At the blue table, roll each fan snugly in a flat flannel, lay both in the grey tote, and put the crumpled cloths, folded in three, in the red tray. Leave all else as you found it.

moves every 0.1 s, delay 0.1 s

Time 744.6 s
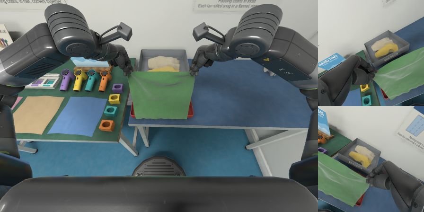C557 R536576340479598500500500600000t519548624i524555627m505538618r490542556l478542551e616557292 L471576341521598500500500400000t517451622i526447626m505464618r490457556l478458551e389557295 E500555

R500509517t503537478m500498499 L500509517
R500510517 L500510517
R500511516 L499510517
R500511516 L500511516
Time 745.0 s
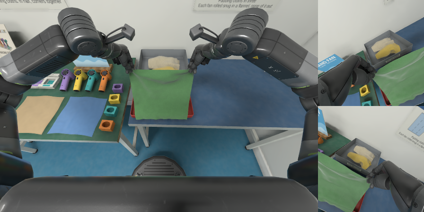C557 R536580348479598500500500600000t518549624i524555627m505535617r490542556l478542551e615559294 L471580348521598500500500400000t517451622i526447626m505464618r490457556l478458551e390558296 E500555

R500511516t503537478 L500512516
R500511516 L500512515
R500512515 L500512516
R500513515 L500512516
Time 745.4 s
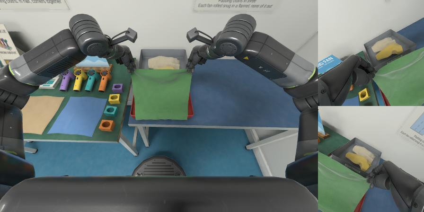C557 R536584354479598500500500600000t518549624i524556627m505535617r490542556l478542551e613561295 L471584354521598500500500400000t517451622i526447626m505464618r490457556l478458551e392561297 E500555

R501513516 L500513515
R500513516 L500513515
R500513515 L500512515
R500512515 L500512515
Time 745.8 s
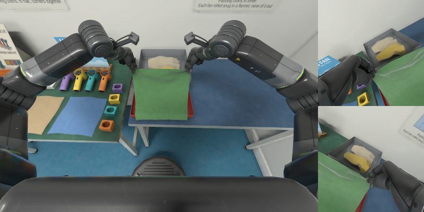C557 R536590361479598500500500600000t518549624i524556627m505535617r490542556l478542551e611564296 L471590361521598500500500400000t517451622i526447626m505464618r490457556l478458551e394563298 E500555

R500512515 L500513515
R500512515i494475488 L500513516
R500513515 L500512516
R500513516 L500512515e506502504
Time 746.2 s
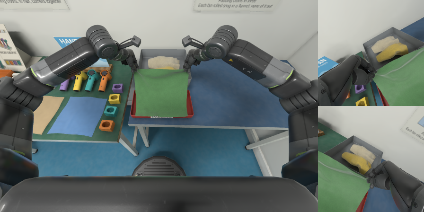C557 R536595367479598500500500600000t518549624i524556627m505535617r490542556l478542551e609566297 L471595367521598500500500400000t517451622i526447626m505464618r490457556l478458551e396566299 E500555

R500512516 L500513515
R500511516 L500512516
R500510516 L500510517
R500509516 L500508517
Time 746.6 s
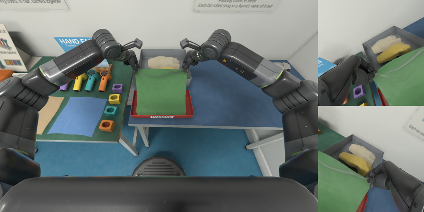C557 R536600373479598500500500600000t518549624i524556627m505535617r490542556l478542551e606568299 L471600373521598500500500400000t517451622i526447626m505464618r490457556l478458551e398567301 E500555

R500506514 L500505514
R500503511 L500503511
R500501506 L500501505
hold
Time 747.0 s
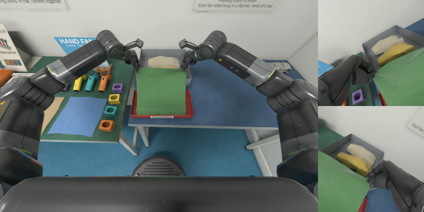C557 R536604379479598500500500600000t518549624i524556627m505535617r490542556l478542551e603569301 L471603379521598500500500400000t517451622i526447626m505464618r490457556l478458551e401568302 E500555

hold
hold
hold
hold
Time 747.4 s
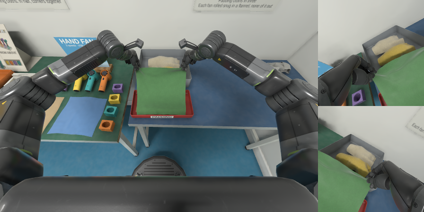C557 R536604380479598500500500600000t518549624i524556627m505535617r490542556l478542551e603569301 L471603380521598500500500400000t517451622i526447626m505464618r490457556l478458551e402568303 E500555

hold
hold
R500498499
hold
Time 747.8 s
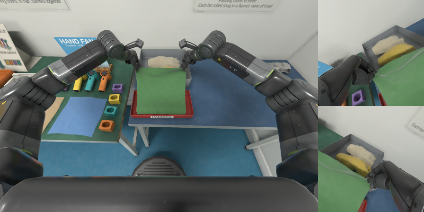C557 R536604380479598500500500600000t518549624i524556627m505535617r490542556l478542551e603569301 L471603380521598500500500400000t517451622i526447626m505464618r490457556l478458551e402568303 E500555

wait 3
R500499502 L500499502
R500499505 L500499505
R500498507 L500499507
R501498507 L500498507
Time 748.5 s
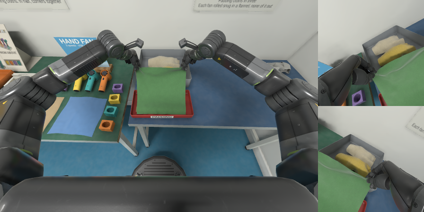C557 R536604381479598500500500600000t518549624i524556627m505535617r490542556l478542551e602569302 L471603381521598500500500400000t517451622i526447626m505464618r490457556l478458551e402568303 E500555

R501498506 L500498507
R500498505 L500499506
R500498503 L500499503
hold
